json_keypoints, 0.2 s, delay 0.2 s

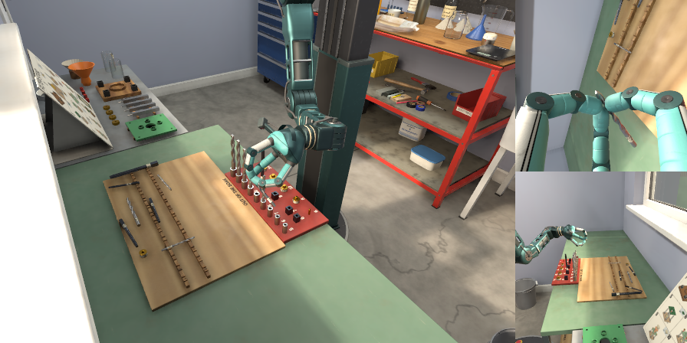R 417 411 177, 86 13 -49, -50 14 -85, 4, tips 0 -8 136, 12 7 137, -7 4 137. Base. Camera 667 969 657, -35 -72 -60, -91 42 1
{"arm": {"points": [313.2, 395.0, 235.4, 422.8, 409.2, 187.1, 411.0, 412.4, 167.1], "thumb": [0.0, -8.0, 136.4], "index": [12.3, 7.1, 136.6], "middle": [-6.9, 4.0, 137.1]}, "base": [0.0, 0.0, 0.000]}

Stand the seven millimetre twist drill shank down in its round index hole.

{"arm": {"points": [246.0, 406.4, 183.1, 366.4, 401.6, 182.0, 364.2, 392.9, 164.1], "thumb": [0.0, -4.8, 134.1], "index": [5.7, 3.3, 133.0], "middle": [-1.1, 1.1, 132.9]}, "base": [-0.1, 0.0, 0.000]}
